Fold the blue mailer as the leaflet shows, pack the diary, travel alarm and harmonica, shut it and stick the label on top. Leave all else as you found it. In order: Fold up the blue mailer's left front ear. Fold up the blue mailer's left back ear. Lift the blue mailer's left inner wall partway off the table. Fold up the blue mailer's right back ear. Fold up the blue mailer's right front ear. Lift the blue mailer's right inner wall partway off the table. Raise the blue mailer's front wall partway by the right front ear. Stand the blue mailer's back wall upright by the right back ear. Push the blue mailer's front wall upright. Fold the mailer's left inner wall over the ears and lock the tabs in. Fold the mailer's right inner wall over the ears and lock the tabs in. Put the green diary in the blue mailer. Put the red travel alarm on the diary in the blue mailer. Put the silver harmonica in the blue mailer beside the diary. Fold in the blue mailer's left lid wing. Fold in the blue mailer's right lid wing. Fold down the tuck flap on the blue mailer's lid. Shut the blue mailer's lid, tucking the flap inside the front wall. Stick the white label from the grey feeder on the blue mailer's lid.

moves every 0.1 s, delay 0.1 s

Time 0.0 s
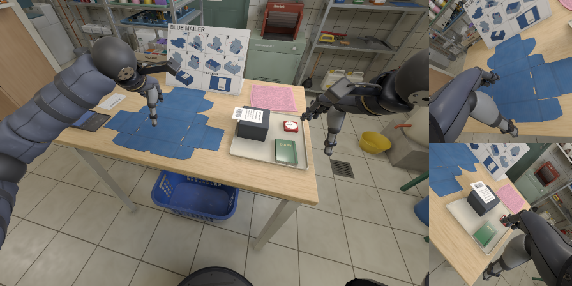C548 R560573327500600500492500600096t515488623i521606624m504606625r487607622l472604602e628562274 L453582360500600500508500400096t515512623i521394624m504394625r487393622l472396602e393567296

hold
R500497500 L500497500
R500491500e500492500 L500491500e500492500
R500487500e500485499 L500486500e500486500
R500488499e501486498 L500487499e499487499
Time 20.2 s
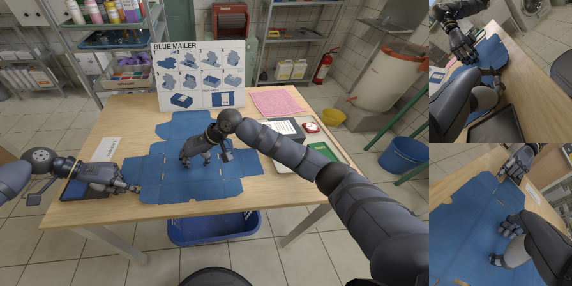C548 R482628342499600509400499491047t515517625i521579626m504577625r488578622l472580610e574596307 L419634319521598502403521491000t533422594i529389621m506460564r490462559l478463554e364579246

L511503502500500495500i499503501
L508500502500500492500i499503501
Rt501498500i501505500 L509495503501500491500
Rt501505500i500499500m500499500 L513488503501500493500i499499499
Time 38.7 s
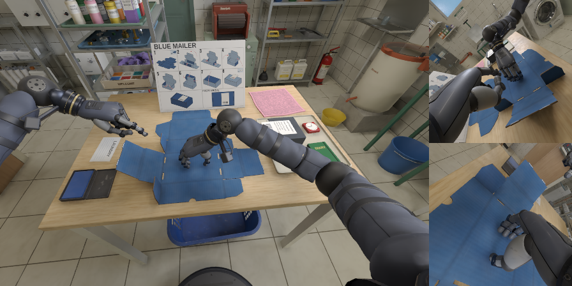C548 R482628342499600509400499491045t514517624i520578625m504577625r488578622l472580610e574596307 L430596346528596503405528491000t533422594i529389621m506460564r490462559l478463554e374576273

hold
R502490501 L507498499500500502500
R503471501 L514495497500500505500
R505459503500500501500t500497501i501500501m500501500 L519492494501500507500
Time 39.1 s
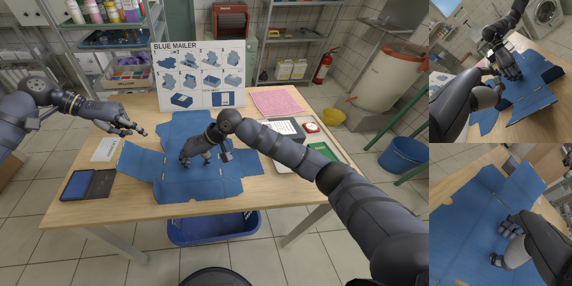C548 R482627342500600508400500491043t515519624i520577625m504577625r488578622l472580610e574595307 L431596345528596503404528491000t533422594i529390621m506460564r490462559l478463554e374576273

R513462504499500502500 L521491492502500508500
R530468509498500503500 L522491491502499508500
R546474516497500504500 L522492493501499508500
R557479521495500506500e537488490 L520493494501500507500
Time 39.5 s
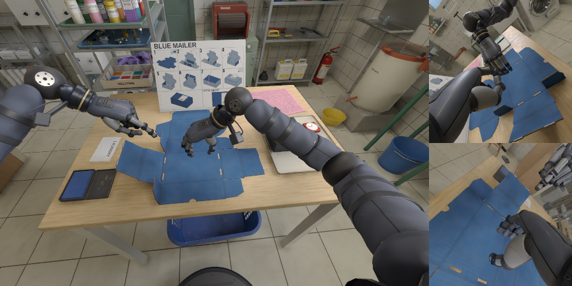C548 R489611344497600507400498491045t515517625i521577626m504577625r488578622l472580610e579589309 L439592342517598505402517491000t533422594i529390621m506460564r490462559l478463554e375574275

R561482522495500506500 L516494495501500506500
R556484519496500506500 L509497496
R544487515496499505500 L503498498500500501500
R525493509
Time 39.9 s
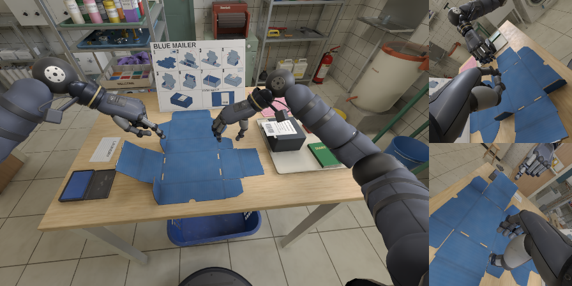C548 R512603352488599501401488492046t515516625i521577626m504577625r488578622l472580610e593585304 L445590340508600506401508491000t533422594i529390621m506460564r490462559l478463554e375572277

R508498503
hold
hold
hold
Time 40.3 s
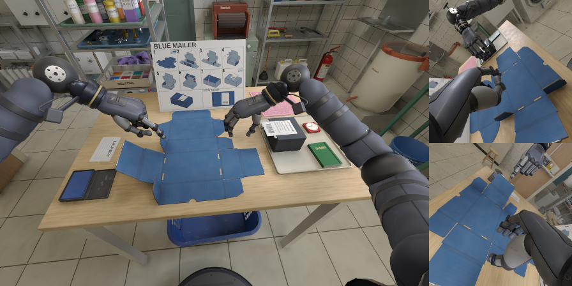C548 R519601354486599498401486491046t515516625i521577626m504577625r488578622l472580610e596584303 L445590340508600506401508491000t533422594i529390621m506460564r490462559l478463554e376572278

R500500500
L500500499
L500500498
hold
hold
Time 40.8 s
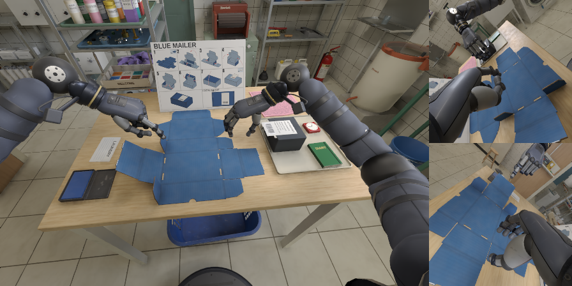C548 R519601354486599498401486491046t515516625i521577626m504577625r488578622l472580610e595584303 L445590340508600506401508491000t533422594i529390621m506460564r490462559l478463554e376572277

hold
Rt502501500i500502500
Rt523509500i501515499m500509502r500503500
Rt546533489i502538492m500528503r499517501l498507499
Rt551555472i504551483m500552494r497538496l494520494
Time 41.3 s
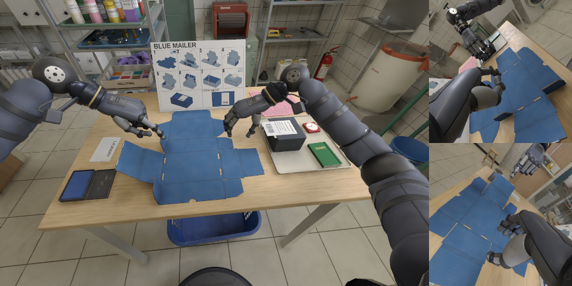C548 R519601354486599499401486491049t528521625i522586625m504583627r488580622l472580610e595584303 L445590340508600506401508491000t533422594i529390621m506460564r490462559l478463554e376572277

Rt529567458i504548474m500561479r496553483l491528488
Rt498559457m500545476r497542481l491532480
Rt483536474l494523483
Rt491513490i501503497l497511490
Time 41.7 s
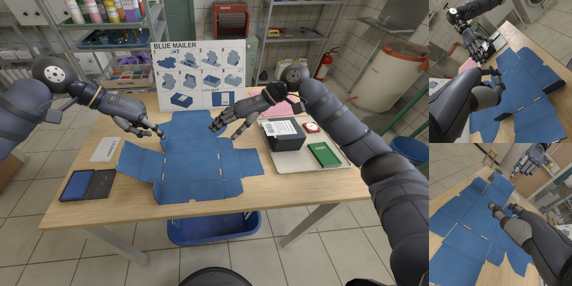C548 R519601354486599498401486491034t567595579i526640600m504648608r483635607l462614594e595584303 L445590340508600506401508491000t533422594i529390621m506460564r490462559l478463554e376572277

Rt494500503i501495506m500484512r500496503
Rt494491512i502485513m501430521r502458517l501483511
Rt485484517i503479516m501395488r505411498l508445514
Rt478482514i502478514m501413449r506410459l516421485
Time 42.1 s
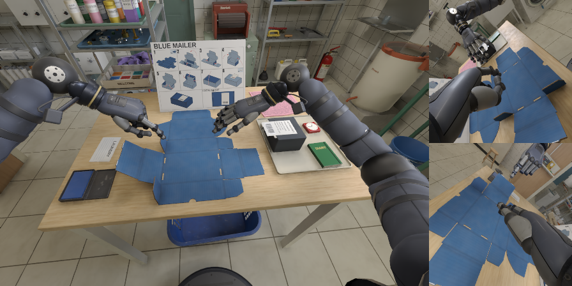C548 R519601354486599499401486491007t555596583i528631609m504605627r484612618l462610595e595584303 L445590340508600506401508491000t533422594i529390621m506460564r490462559l478463554e376572277

Rt480486508m500459441r505445439l514438458
Rt489492503r502485460l511473457
Rt496497499i499494503r500499487l504497476
Rt499497501m500500496r500501494l501501492
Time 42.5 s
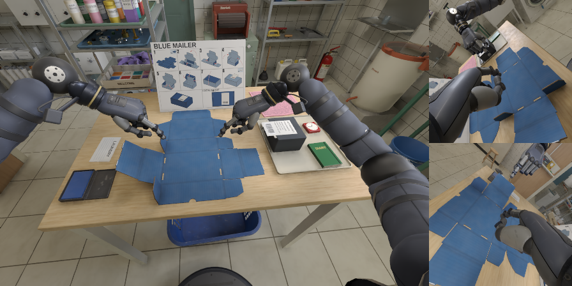C548 R519601354486599499401486491000t534580595i529614619m505540566r490536563l478537560e595584303 L445590340508600506401508491000t533422594i529390621m506460564r490462559l478463554e376572277

Rl500501496 Lt500501501
Rt500498501r500500498 Lt499512513i498501502m500501509r500501503l501500500
Rr500500499 Lt495536528i495503503m500494535r500503521l502504509
Lt490562530i493505503m499469555r498481554l501498535
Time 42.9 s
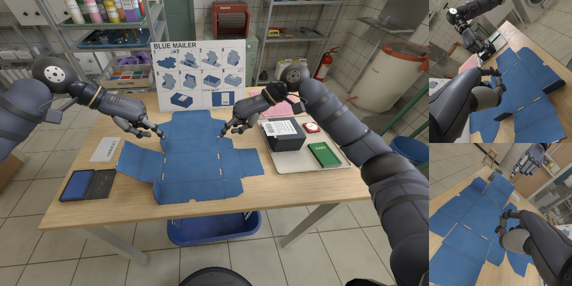C548 R519601354486599499401486491000t533578595i528610621m505540564r490537559l478538555e595584303 L445590340508600506401508491000t533428601i528389622m506461569r490463560l478463555e376572277

Lt487569518m498435549r495445559l496468552
Lt487557503i497502501m499441527r497430538l491436539
Lt491534496r500454511l493437513
Lm500487499r501481499l498464496
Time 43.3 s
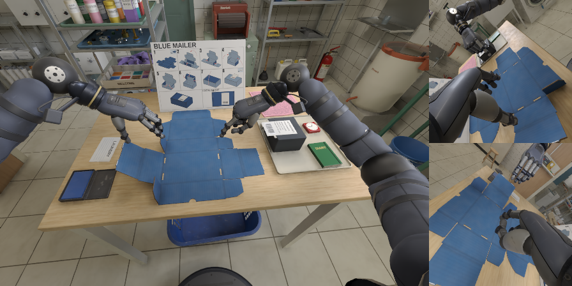C548 R519601354486599499401486491000t533578595i528610621m505540564r490537559l478538555e595584303 L445590340508600506401508491089t518502626i521395624m504401626r487407623l472421610e376572277

Lr500491499l500486494
Lr500493499
Ll501496498
R502503501501502500500 Lt500491501i500505501m500505500r500504499l501502501
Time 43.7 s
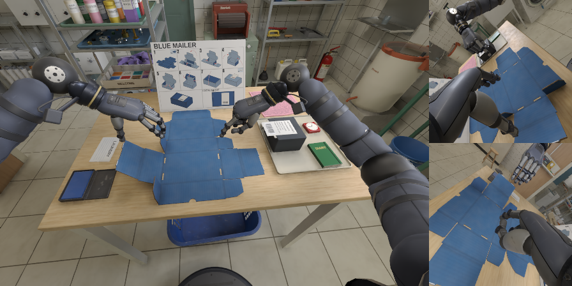C548 R519601354486599499401486491000t533578595i528610621m505540564r490537559l478538555e595584303 L445590340508600506401508491096t515512623i521396625m504394625r487394622l472397603e376572277

R510513505505508500500 Lt500484501i500512501m500512500r500511500l501508504
R519525509510515500500 Lt500485501m500512500r500512500
R526534511513520500500 Lt499488500i500507499m500512500r500512500
R528538512514522500500 Lt499487500i500507499m500512500r500512500l500508503
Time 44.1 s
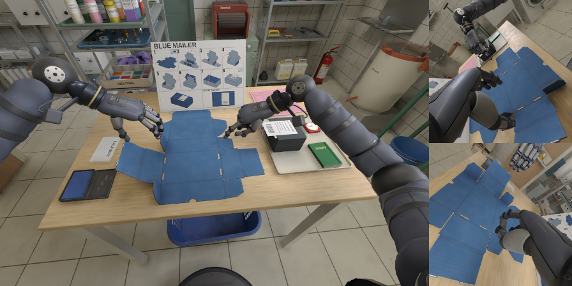C548 R524608357487599510401486505000t533578595i528610621m505540564r490537559l478538555e601586298 L445590340508600506401508491075t516497624i521408626m504406625r488405622l472403606e376572277

R526539512513520500500 Lt500493500i500510499m500512500r500512500l500514503
R521537510511516500500 Lt500494500i500511500m500512500r500511500
R513532506507510499500 Lt500497500i500505500m500505500r500505500
R506527502503505499500 Lt500497500i500505500m500504500r500504500l500504500
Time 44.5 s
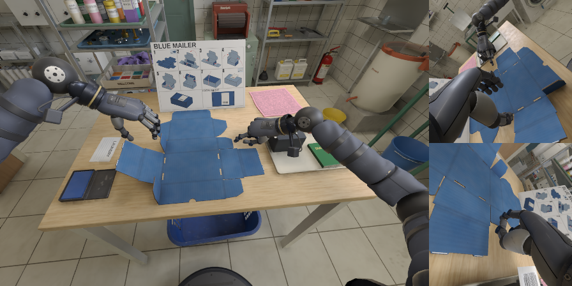C548 R535624363492595530406484529000t533578595i528610621m505540564r490537559l478538555e610592284 L445590340508600506401508491052t515487624i521419625m504420625r488420622l472417609e376572277

R503522501 Lt500497500
R501516500 Lt500495500i500504500m500503500
R497508500 Lt500499500i500501500m500501500
R492503499 Lt500494499i500504500m500502500
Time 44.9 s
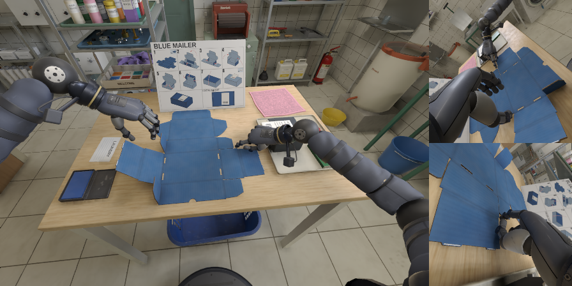C548 R536632363494595531406484531000t533578595i528610621m505540564r490537559l478538555e610595281 L445590340508600506401508491045t515483624i521423625m504423625r488422622l472420609e376572277

R485502498500500500500i501499500 Lt500501500i500499500m500499500
R480502498 Li500499500
R474502497
R470501496i502499501
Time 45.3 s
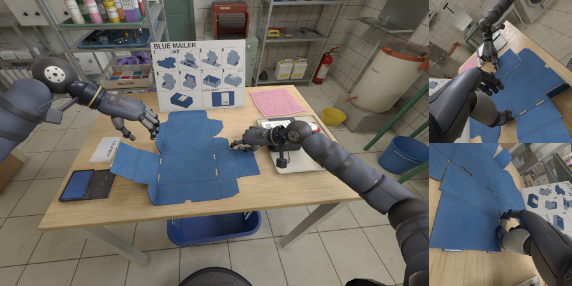C548 R529633363493595532407483531000t533578595i528610621m505540564r490537559l478538555e608597282 L445590340508600506401508491045t515482624i521423625m504423625r488422622l472420609e375572277

R469501496
R472501497
R478502498i502499500
R486499498i502500500
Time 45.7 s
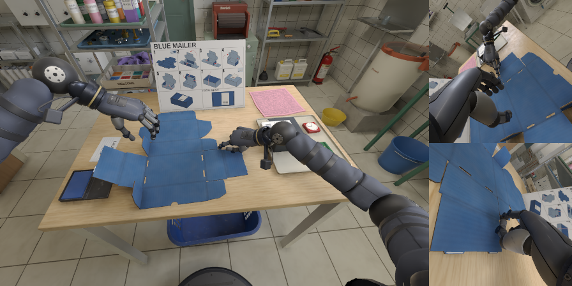C548 R518632362493595532407482531000t533578595i528609622m505540564r490537559l478538555e601600286 L445590340508600506401508491045t515483624i521423625m504422625r488422622l472420609e376572277

R499488499
R507479500
R507483501
R503493500i499500500
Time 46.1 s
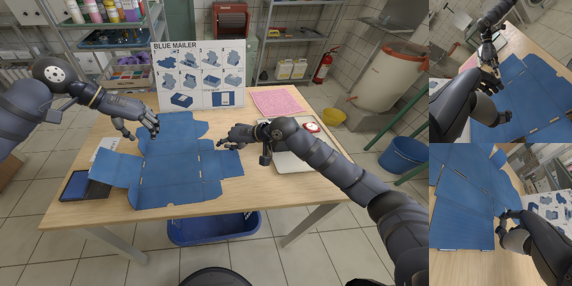C548 R517627362493595532406483531000t533578595i530610622m505540564r490537559l478538555e600599288 L445590340508600506401508491045t515483624i521423625m504422625r488422622l472420609e376572277

hold
hold
R500502510493488501500 L512516495501498504500
R499503519487477503500 L522531490502496508500
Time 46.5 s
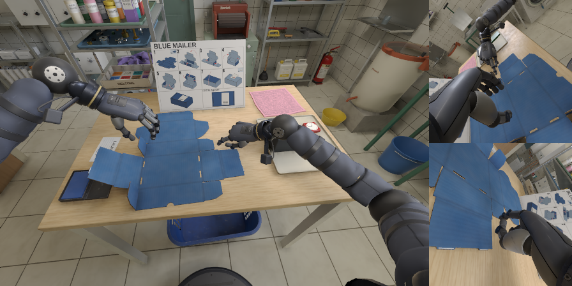C548 R518627362493595530406484529000t533578595i529610622m505540564r490537559l478538555e601599288 L445590340507600506401508491045t515483624i521423625m504422625r488422622l472420609e376572277

R499502524486475505500 L520535493502497507500
R498503522486476505500 L511531498
R497503518488479504500 L506530499501499501500
R496505512492485503500 L505534499
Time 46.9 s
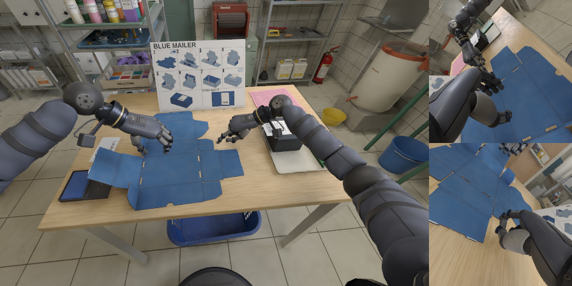C548 R517628370480598505402480497000t533578595i529610622m505540564r490537559l478538555e589593301 L452605337499600508401500487046t515483624i521423625m504422625r488422622l472420609e377576277

R497510507496491500500 L504535499e501511495
R498516503499496496500 L504534500e501510495
R498517500501499495500 L503531500
R499510499 L502526500
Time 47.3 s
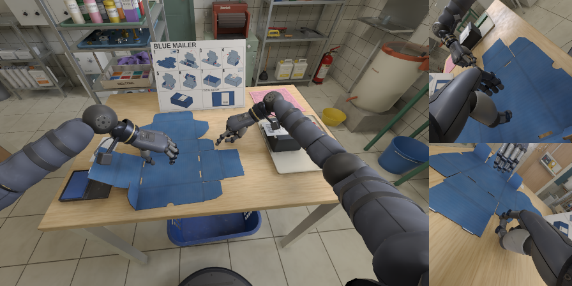C548 R515633373481598497403481487000t533578595i529610622m505540564r490537559l478538555e578590309 L454619337499600509401500487046t515483624i521423625m504422625r488422622l472420609e378581275

L500521500
L500517500
L500514500
L500512500
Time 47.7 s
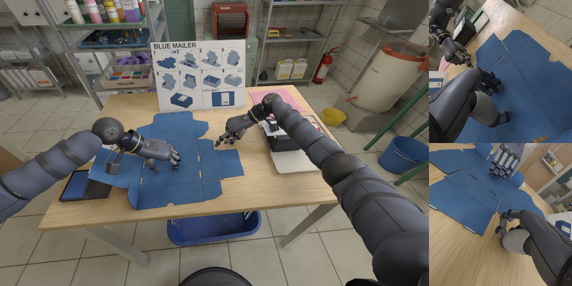C548 R515634373482598498403481487000t533578595i529611621m505540564r490537559l478538555e577591309 L454628337499600509401500486045t515483624i521423625m504422625r488422622l472420609e379585274

L499512500
Ri500498501
hold
Ri500497501
Li500497501
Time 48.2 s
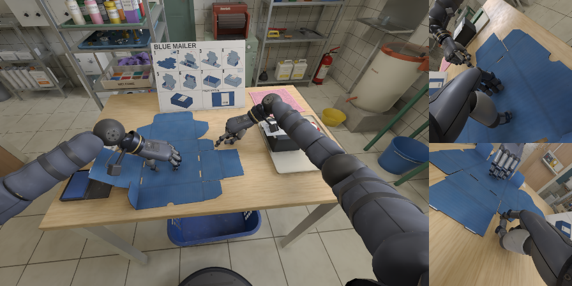C548 R515634373482598498403482487000t533578595i528611621m505540564r490537559l478538555e577591309 L455628338499600510401501486046t514484624i521424625m504422625r488422622l472420609e379586274

Lt501499500
R499503502i501497501
R497502502 Li501496501
R493502501i501497501
R491503501
R493503501 Li501495501
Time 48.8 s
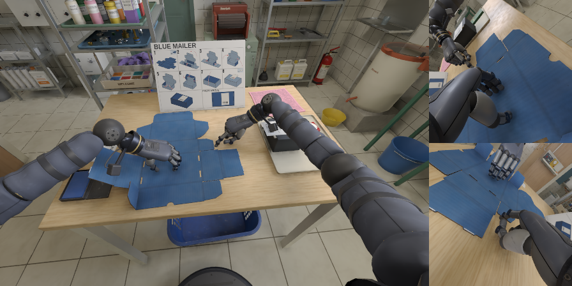C548 R514634373482598498403482487000t533578595i529609622m505540564r490537559l478538555e576591309 L454628338500600510401501486046t515484624i521424625m504422625r488422622l472420609e379586274

R496503501 Lt501498500
R497499501499501500500i499503499
R497496501499501502500 Lt501498501i500494502
R496492501500500503500 L498512500
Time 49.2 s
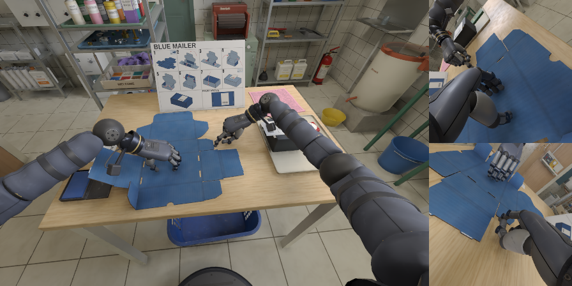C548 R512633373481598497403481487000t533578595i529604623m505540564r490537559l478538555e576591310 L454628338500600510401501486046t515484624i521424625m504422625r488422622l472420609e378586274

R494490502500500504500i499506498
R491490502499501505500 Li500493501
R495493502499501504500
R507501503500500499500i500509497 Lt501498500i500492500
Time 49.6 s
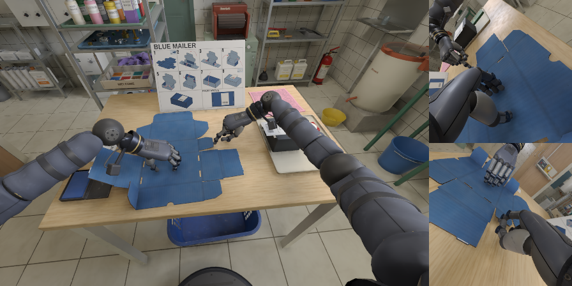C548 R511629372475597497404475487000t533578595i528601624m505540564r490537559l478538555e576591310 L454628338500600510401501487045t515484625i521425626m504422625r488422622l472420609e378586274

R514510504500500496500i500510497
R511517504500501496500i501507498 Li500492500
R504519502500501497500i501501500 Lt501500499
R500512502
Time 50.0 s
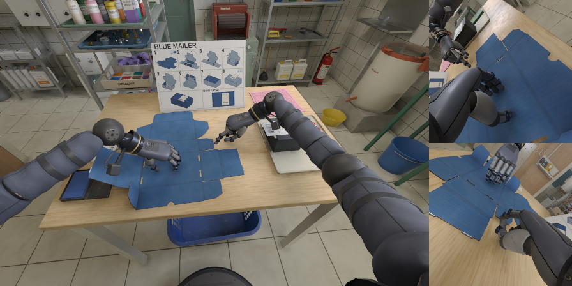C548 R515632373478598497403478487000t533578595i528612620m505540564r490537559l478538555e577591309 L454628338499600510401501486045t515483625i521423625m504422625r488422622l472420609e379586274

hold
Ri499497501
Li501492501
Lt502500501
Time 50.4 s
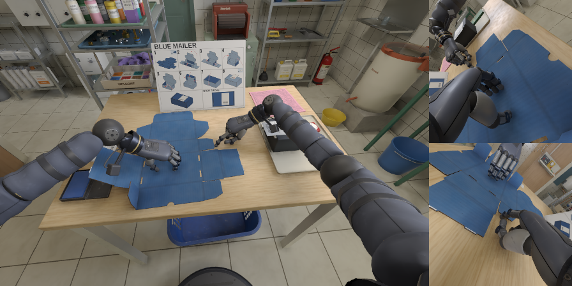C548 R515634373479598497403479488000t533578595i529611621m505540564r490537559l478538555e577592309 L454628338500600510401502487045t515483624i521423625m504422625r488422622l472420609e379586274

Ri499497501
R500501502500500498500
R500500502501500496500
R496500502i500497502
R491501501
